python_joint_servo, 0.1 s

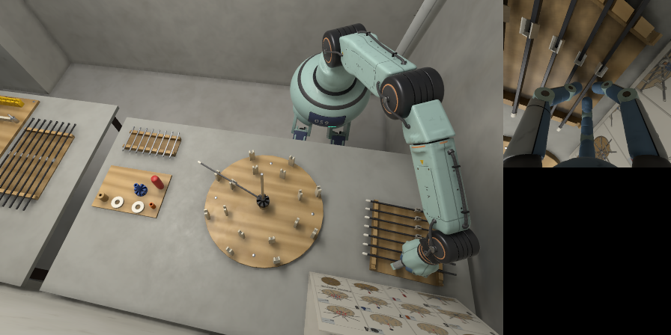R joints -23 53 59 -5 58 28, 575 260 28, 0 0 -100, 100 -5 0, 19, tips 0 -17 147, 15 9 147, -16 9 147. Torso joints 203. Base. Camera 795 -116 929, -46 -14 -88, -19 98 -5
arm.servo_j([-0.405, 0.921, 1.032, -0.080, 1.017, 0.493])
arm.gripper.move(0.019)
arm.move_thumb(0.000, -0.017, 0.147)
arm.move_index(0.015, 0.009, 0.147)
arm.move_middle(-0.016, 0.009, 0.147)
torso.move(0.203)
base.move(0.000, 0.000, 0.000)

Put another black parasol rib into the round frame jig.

arm.gripper.move(0.012)
arm.move_thumb(0.000, -0.012, 0.147)
arm.move_index(0.010, 0.006, 0.147)
arm.move_middle(-0.011, 0.006, 0.147)
